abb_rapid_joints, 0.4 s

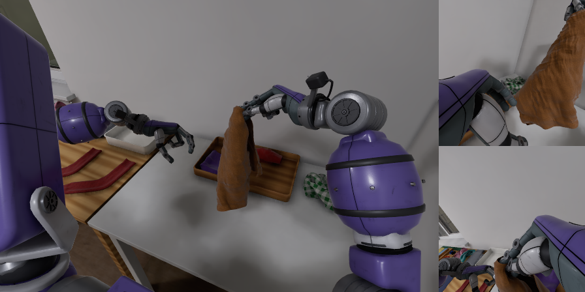R joints 108 58 -35 95 117 -68 43, 520 -164 1211, -19 86 -47, 96 26 9, 0, tips 14 47 124, 25 49 125, 3 45 124, -10 44 55. L joints 123 53 -87 100 132 -41 10, 519 36 1028, -36 -67 -65, -82 56 -12, 51, tips 15 -14 124, 24 -79 125, 6 -79 125, -10 -40 66. Torso joints 344. Base. Camera 85 -304 1468, 71 34 -61, 41 -91 -3
T_ROB_R: MoveAbsJ [108.1,58.2,-35.4,94.7,117.3,-68.3,43.3], vmax, fine, tool0;
T_ROB_R: g_MoveTo 0.0;
T_ROB_R: Set_thumb [13.7,47.5,124.0];
T_ROB_R: Set_index [25.5,49.2,125.4];
T_ROB_R: Set_middle [2.8,45.0,124.4];
T_ROB_R: Set_ring [-9.9,43.6,55.4];
T_ROB_L: MoveAbsJ [122.7,52.7,-86.5,100.1,132.1,-41.3,9.5], vmax, fine, tool0;
T_ROB_L: g_MoveTo 50.5;
T_ROB_L: Set_thumb [15.0,-13.8,124.5];
T_ROB_L: Set_index [23.5,-79.2,125.0];
T_ROB_L: Set_middle [6.1,-79.5,125.2];
T_ROB_L: Set_ring [-9.7,-40.0,66.1];
Set_torso [344.2];
Set_base [0.0,0.0,0.0];

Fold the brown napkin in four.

T_ROB_R: MoveAbsJ [108.2,58.1,-35.5,94.6,117.3,-68.4,43.3], vmax, fine, tool0;
T_ROB_R: g_MoveTo 0.3;
T_ROB_R: Set_thumb [16.9,63.0,117.9];
T_ROB_R: Set_index [20.4,38.9,120.9];
T_ROB_R: Set_middle [4.6,38.3,120.5];
T_ROB_R: Set_ring [-9.9,43.7,55.4];
T_ROB_L: MoveAbsJ [110.7,55.1,-83.0,100.5,140.6,-36.5,7.1], vmax, fine, tool0;
T_ROB_L: g_MoveTo 50.7;
T_ROB_L: Set_thumb [15.0,-13.2,123.8];
T_ROB_L: Set_middle [6.4,-79.7,125.3];
T_ROB_L: Set_ring [-9.8,-40.4,65.9];
